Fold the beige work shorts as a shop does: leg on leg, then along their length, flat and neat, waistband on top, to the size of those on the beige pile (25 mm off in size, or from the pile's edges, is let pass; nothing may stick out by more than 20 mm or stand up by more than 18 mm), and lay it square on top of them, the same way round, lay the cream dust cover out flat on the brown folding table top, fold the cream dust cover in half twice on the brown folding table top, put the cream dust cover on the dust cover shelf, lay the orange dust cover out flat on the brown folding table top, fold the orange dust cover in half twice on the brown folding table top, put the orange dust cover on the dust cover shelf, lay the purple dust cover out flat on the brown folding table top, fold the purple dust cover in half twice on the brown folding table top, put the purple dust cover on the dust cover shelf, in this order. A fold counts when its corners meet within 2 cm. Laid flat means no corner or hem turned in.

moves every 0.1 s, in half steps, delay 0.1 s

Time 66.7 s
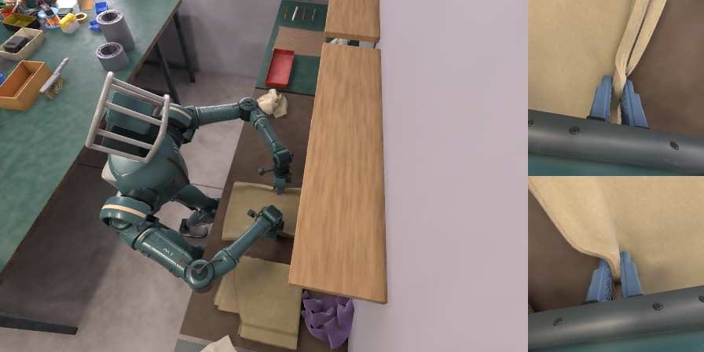C559 R511785353503599514518486597012e455725294 L520784399498599486518515597013e485731473

R498470501503500501500 L497472499
R497460499 L497460502503500501500
R496456498 L497456502
R497456499 L498458501503500501500
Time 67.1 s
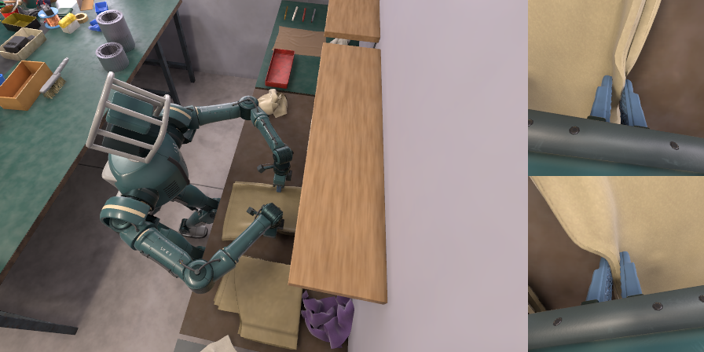C559 R510777353503599515518485597012e454722293 L519777400498599487518513598012e485728473

R497456499503500501500 L498458501
R497456499 L498456504504500500500
R497456499 L498456504
R497456499 L497456502
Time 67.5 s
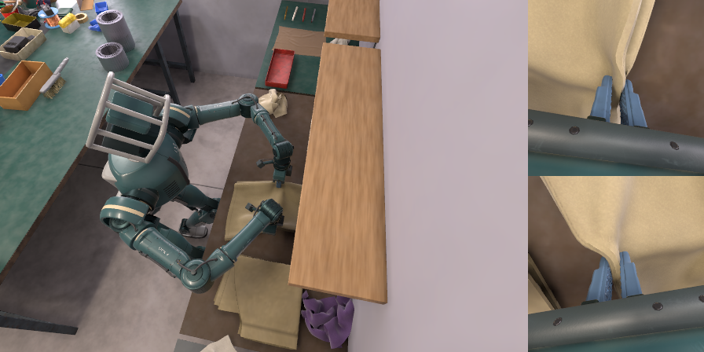C559 R509766353503599516519483597011e454718293 L518766400498599490518511598012e486723472

R498462501502500499500 L497462502503500501500
R498468501 L498468501e502476492
R497476499 L500476500502500499500
R497482499501500502500 L499482503
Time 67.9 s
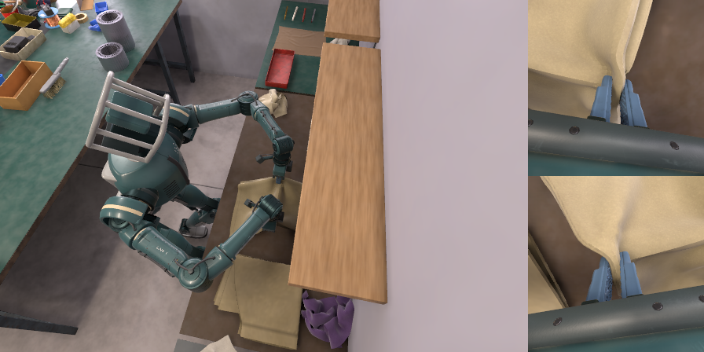C559 R509760353503598517518483597011e453714292 L518760400498600491518509598012e486719471

R500490500
hold
R500500500
hold
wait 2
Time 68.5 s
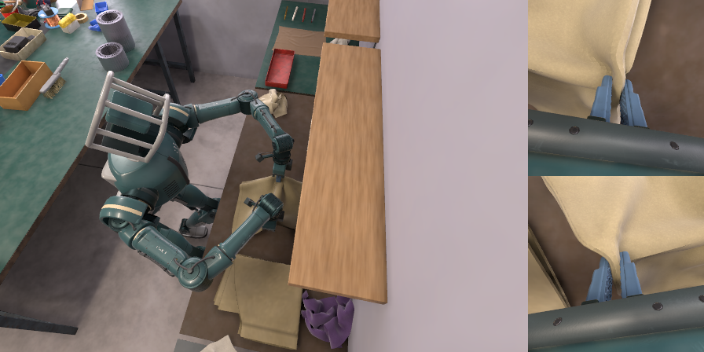C559 R509759353503598517519482597011e454714293 L518759400498600491518509598012e486719471

R500504500505500497500 L500502500
R500508500511500496500 L500506500
R499510498519500496500 L500510500
R499514498523500496500 L500512500
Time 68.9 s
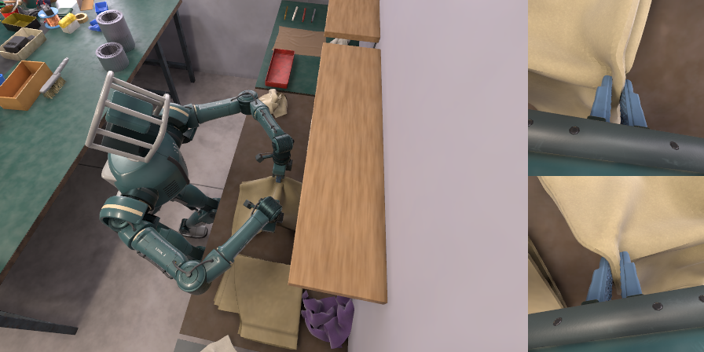C559 R509761353505597525518474595011e451717289 L518761400498600491518509598012e486719471

R499516498527500494500 L500514500
R500514500527500494500 L500514500
R500514500527500494500 L500512500
R499514498525500495500 L500512500
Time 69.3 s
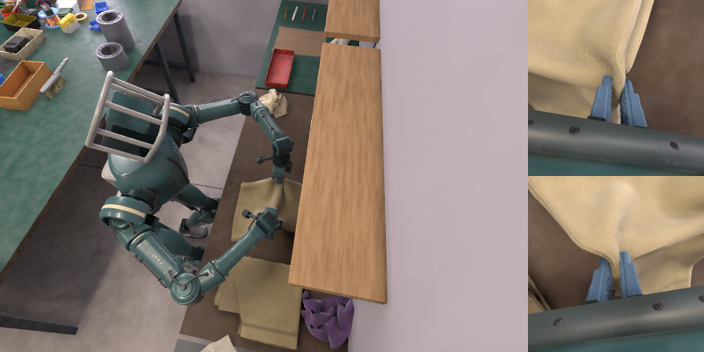C559 R509764353509590544517456588011e446724283 L518764400498600491518509598012e486721471

R499514498527500494500 L498514501
R499514498527500494500 L498514501
R501512497523500496500 L500512500
R502510499519500496500 L501510502
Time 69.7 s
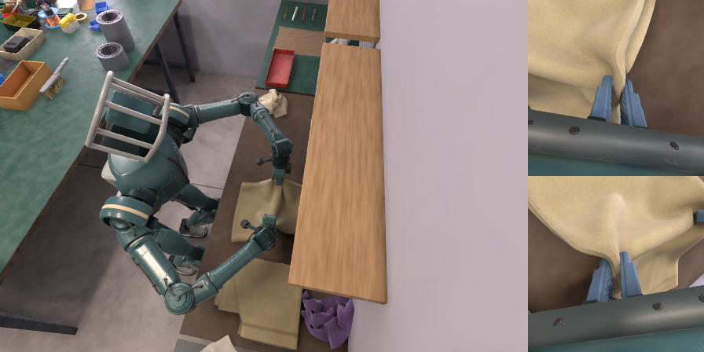C559 R509767353511579560515439578011e441731278 L518767400498600491518509598012e486722472

R502508499514500496500 L501508502
R499506498510500497500 L500504500
R499502498506500499500 L500502500
L500500500502500499500
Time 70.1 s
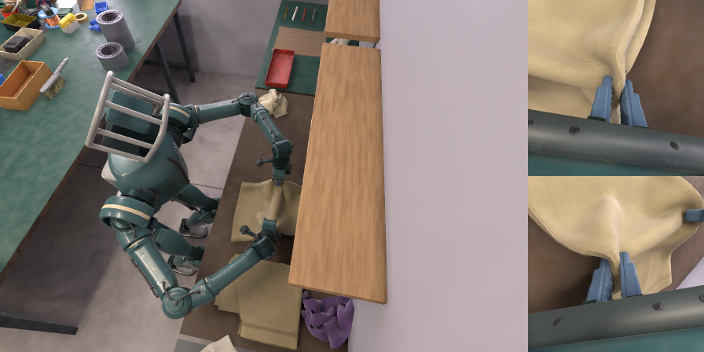C559 R509768352513574566514433573011e439734277 L518768400498600491518509598012e486723472

L500500500
hold
hold
hold
L502498511500500500540
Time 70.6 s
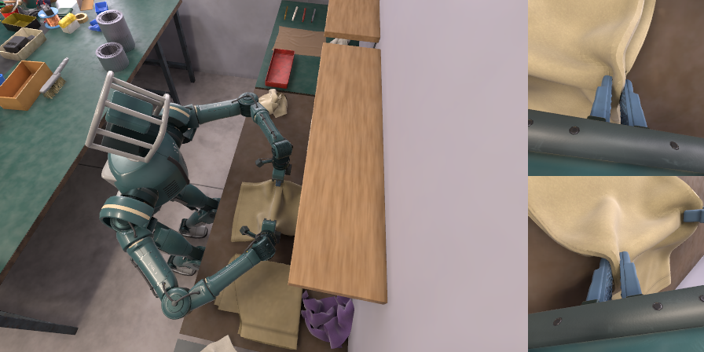C559 R509768352513574566514433573011e439734277 L518768400498600492518508598012e486723472

L504498519500500500540
L504498523498500501540
L503500521498502501540
L505498520500502500540
